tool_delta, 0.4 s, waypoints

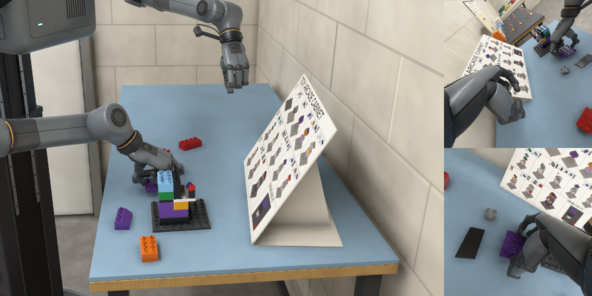R -148 599 1178, -3 98 21, 100 2 3, 34, tips 17 12 112, 27 81 112, 6 44 69, -13 41 61. L 34 425 1413, 1 100 1, -27 0 96, 7, tips 17 -30 107, 25 -63 108, 6 -44 75, -13 -40 67. Base. Camera 617, 1 39 92, 100 -2 0

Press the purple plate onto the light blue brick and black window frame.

R474511417500500502485t502518497i499483495m500500500r500500500 L500500500t500500500i500501500m500500500r500500500
